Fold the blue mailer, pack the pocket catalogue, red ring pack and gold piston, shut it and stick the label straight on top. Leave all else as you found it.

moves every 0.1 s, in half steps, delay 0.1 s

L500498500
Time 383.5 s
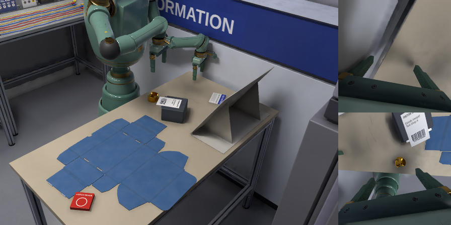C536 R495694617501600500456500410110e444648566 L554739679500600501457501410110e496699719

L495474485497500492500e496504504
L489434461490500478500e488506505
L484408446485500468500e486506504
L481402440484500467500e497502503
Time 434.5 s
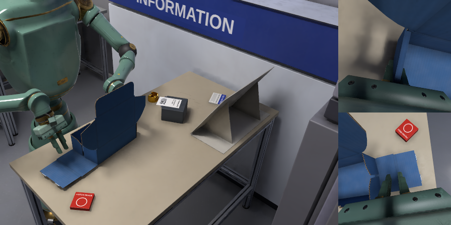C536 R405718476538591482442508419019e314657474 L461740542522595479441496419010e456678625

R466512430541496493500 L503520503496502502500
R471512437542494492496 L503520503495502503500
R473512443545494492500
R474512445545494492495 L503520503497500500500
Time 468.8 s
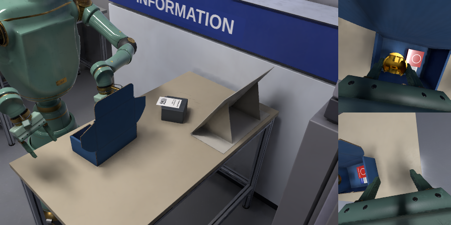C536 R395706471541591493441521422081e301643473 L449715531517598488440500420057e457664608

hold
L501500501
hold
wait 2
L500538500
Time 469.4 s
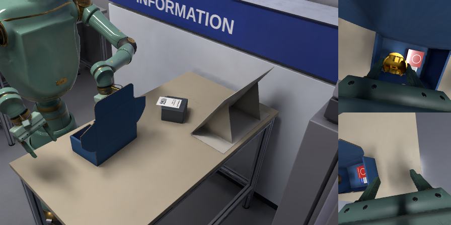C536 R395706471541591493441521422081e301643473 L450715531517598488440500420057e457664608

L499578499
L497592497
L499584499
L497562500
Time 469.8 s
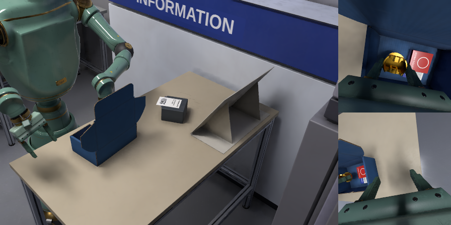C536 R395706471541591493441521422081e301643473 L450731530517598488440501420057e453670608

L497536500499500499512
L499514501
hold
L500500500
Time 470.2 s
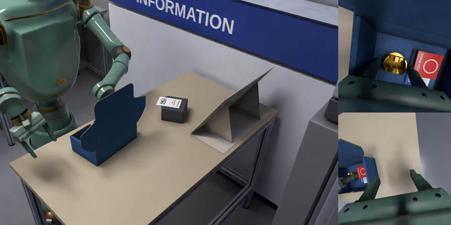C536 R395706471541591493441521422081e301643473 L449738531517598488440501420069e450674608

L500500500
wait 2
R513498530504498498487 L500446500
R525500559508498500475 L501394501500500500497
R528500571510498501500 L506376505499502499500
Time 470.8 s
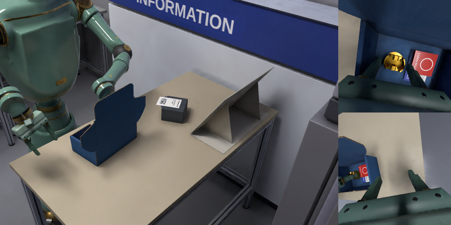C536 R397706475542591496442523422058e302644473 L449730530517598487440500420068e451673608

R530500572511498499488 L513386512497508497487
R531500570511498499500 L531418528491524495500
R528500571513496501488 L552456544484538491486
R530498572513496501500 L563476553480544490500
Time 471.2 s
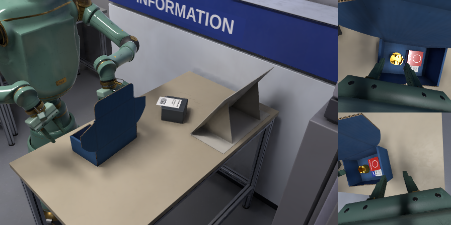C536 R405707492542591505444530423032e312650472 L456709536518596477428497431039e462665618

R531498570510498501488e545516497 L563482556480546490487
R529500569510498501500 L561482555481546488500
R529500569511498499489 L561482555479544487486
R528500571511498499500 L560484553479544487500
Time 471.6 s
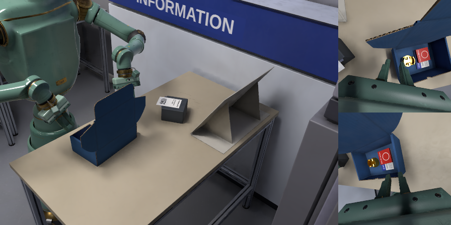C536 R412707507541590513445536425009e322654472 L470705547514589457409495460012e466665642

R527502569511498499491 L560482550479544487488
R523514558508498500500 L567480533480542490500
R520530544508498500500 L574480510484538491500
R510538525 L573482469490522494500
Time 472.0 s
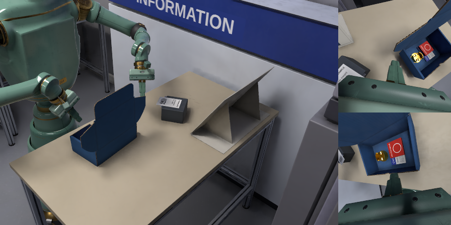C536 R417709519541589519446541427000e329659473 L482701555506582443401498487000e466664656

R503538508 L563482438496508496500
R497524500 L534488453
L510496482
R499498501
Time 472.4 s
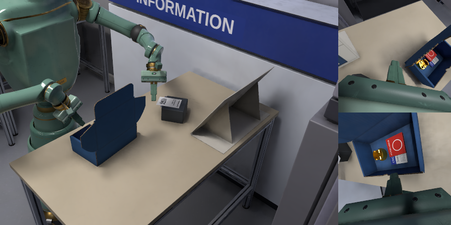C536 R417716521541589521446542427000e331663475 L493699546503580440400500494000e468662647

hold
hold
hold
L499498499
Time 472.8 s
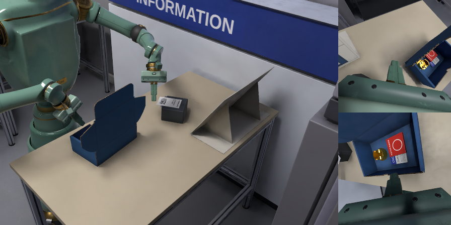C536 R418715521541589521446542427000e331663475 L493699546504580440400500494000e468662647

R500498500
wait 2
R500500500
hold
R499508501 L494502492
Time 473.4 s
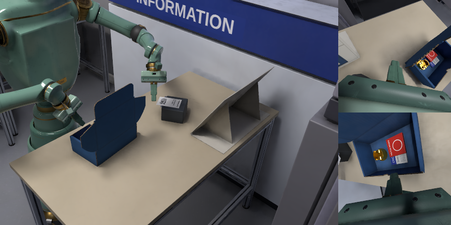C536 R418715521541589521446542427000e331663475 L493699545504580440400500494000e468662646

R499522501 L486506480
R499532501 L481510470
R497534503 L480510469
R499526504 L468506485
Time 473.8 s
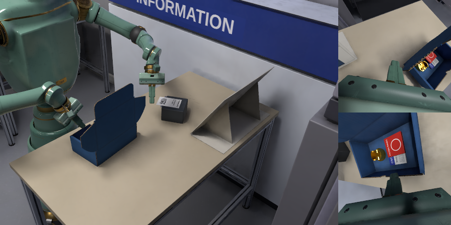C536 R418720521542589521446542427000e330666477 L490701541504580440400500494000e467664642

L453504517
R496518504 L439502529499494501500
L433502524499484501500
L430502507501476501500
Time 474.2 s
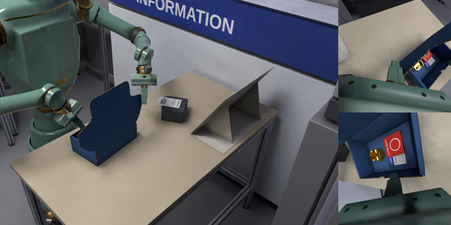C536 R418721521542588521446543427000e330666477 L481701543505580440400501492000e466665647

L429502490501468501500
R501518501 L435504471501464501500
L445504454500464500500
L460502440499466501500
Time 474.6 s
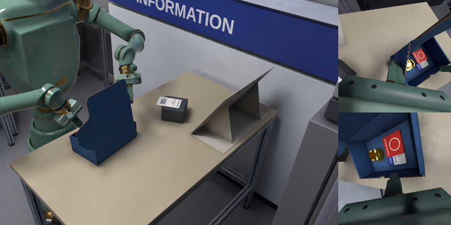C536 R418721521542588521446543427000e330666477 L467702542519580443405501470000e464669644

L475502429499470501500
L496502427500478500500
L520502429500488500500
L533502439
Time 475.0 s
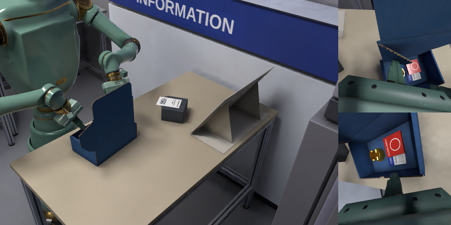C536 R418721521542588521446543427000e330666477 L461703529531580448414500450000e459673626

L537500453
L523500475
L500498500
L478498528
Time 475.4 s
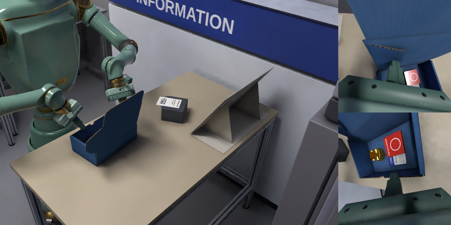C536 R418721521543588521447543427000e330666477 L467703519531580449415500448000e458671618

L455498556
R493498496 L441498563
R485462484 L439496547e500514527
R485438460494492497500 L437498535502498504500e496510513
